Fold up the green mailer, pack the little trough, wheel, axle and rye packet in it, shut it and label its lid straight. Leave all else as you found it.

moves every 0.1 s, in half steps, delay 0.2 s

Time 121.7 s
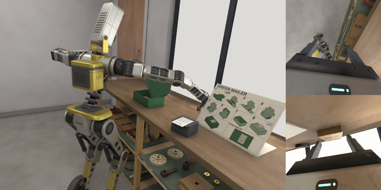C518 R656633574577561519476500597082e561562530 L398598659500600500584500554095e334550628

R500502500
hold
R500500500500500500473
hold
hold
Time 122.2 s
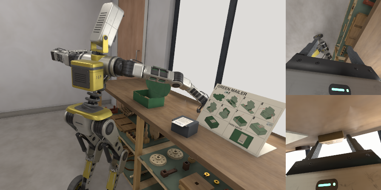C518 R656635574577561519476500597079e560565532 L398598659500600500584500554095e334550628

hold
R500486500
R500460500
R501440498
R500434500
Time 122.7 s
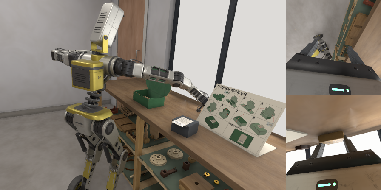C518 R656633574577561519476500597059e560564531 L398598659500600500584500554095e334550628

R500450500
R500476500
R500496500
hold
hold
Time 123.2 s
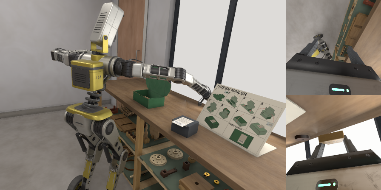C518 R656621574577561519476500597059e562557524 L398598659500600500584500554095e334550628

R456496513503514510500
R412490524504528517500
R393482528506534517500
R393482523506534519500e501478487
R395482511507534522500e499480485
